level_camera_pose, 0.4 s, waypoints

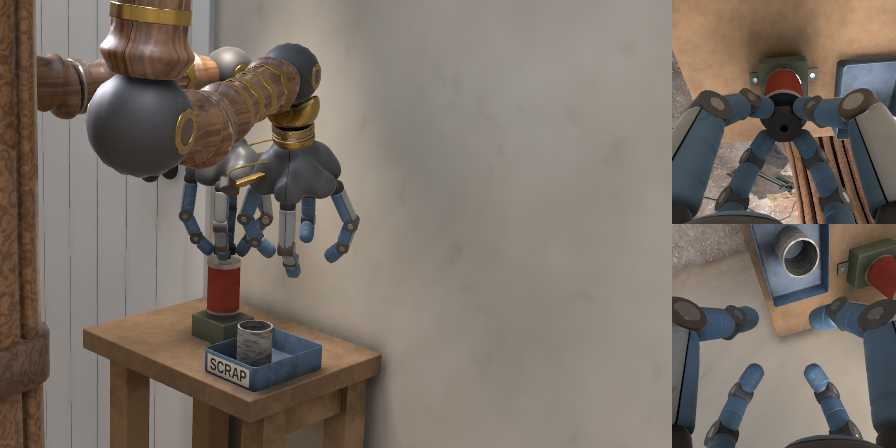R -31 442 1601, 8 95 30, 16 -31 94, 74, tips 0 -47 179, 46 0 178, 0 46 179, -46 0 179. L -157 489 1776, 1 100 0, 100 -1 -3, 34, tips 0 27 179, 27 0 179, 0 -27 179, -27 0 180. Camera 1450, 1 24 97, 100 -5 0
R492610650508595530516469594074t500500500i500500500m500500500r500500500 L461622694501600500600499497034t500500500i500500500m500500500r500500500

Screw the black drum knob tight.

Rm500499500 L461623694501600500578499437016t500484491i477500487m501524487r526499486
